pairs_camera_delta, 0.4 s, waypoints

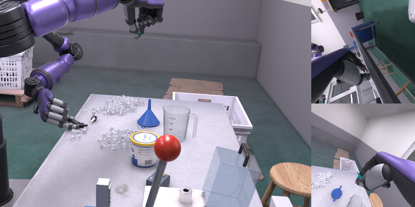R -63 -307 1553, 4 72 70, 53 -60 60, 0, tips 38 63 218, 37 102 222, 10 60 133, -16 57 117, -35 59 110. L -405 94 1828, 93 37 6, 7 -33 94, 0, tips 37 -70 218, 37 -103 222, 10 -60 133, -16 -58 117, -34 -59 110. Camera 1457, 6 -94 -34

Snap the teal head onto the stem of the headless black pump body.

R: position x=+0 y=+0 z=+0 grip=+1 thumb thumb_x=+2 thumb_y=+11 thumb_z=-3 index index_x=-1 index_y=-10 index_z=-4 middle middle_x=+0 middle_y=+0 middle_z=+0 ring ring_x=-1 ring_y=+0 ring_z=+0 little little_x=+2 little_y=+0 little_z=+0 | L: position x=+10 y=-53 z=-21 rotation rx=+0.4 ry=+1.4 rz=-2.0 grip=+1 thumb thumb_x=+2 thumb_y=-12 thumb_z=-4 index index_x=-1 index_y=+9 index_z=-2 middle middle_x=+0 middle_y=+0 middle_z=+0 ring ring_x=+0 ring_y=+1 ring_z=+1 little little_x=+2 little_y=+0 little_z=+0
